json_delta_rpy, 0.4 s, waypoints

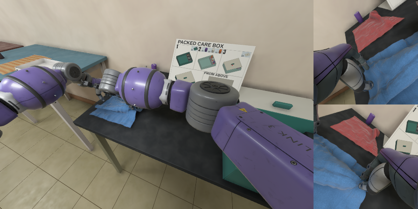R 608 114 54, 0 0 -100, 92 -40 0, 0, tips 16 32 124, 23 45 124, 4 46 125, -12 47 122. L 681 277 52, 1 -2 -100, -92 40 -1, 30, tips 15 -24 124, 21 -70 126, 4 -70 125, -12 -70 122. Base. Head 0 42. Camera 190 0 442, 74 0 -67, 0 -100 0

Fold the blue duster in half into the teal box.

{"right": {"position": {"x": 0.1, "y": -0.1, "z": 0.1}, "thumb": {"thumb_x": 0.9, "thumb_y": 18.5, "thumb_z": -6.2}, "index": {"index_x": -2.9, "index_y": -8.3, "index_z": -4.1}, "middle": {"middle_x": 0.4, "middle_y": -4.4, "middle_z": -2.7}, "ring": {"ring_x": 0.0, "ring_y": 0.7, "ring_z": 0.0}}, "left": {"position": {"x": -7.9, "y": 2.8, "z": -5.4}, "rotation": {"roll": 1.0, "pitch": 0.2, "yaw": -0.1}, "grip": 0.32, "thumb": {"thumb_x": 0.2, "thumb_y": -0.2, "thumb_z": 0.1}, "index": {"index_x": 0.0, "index_y": -0.1, "index_z": -0.2}, "middle": {"middle_x": 0.0, "middle_y": -0.2, "middle_z": 0.1}}, "head": {"pan": 0.0, "tilt": -0.1}}
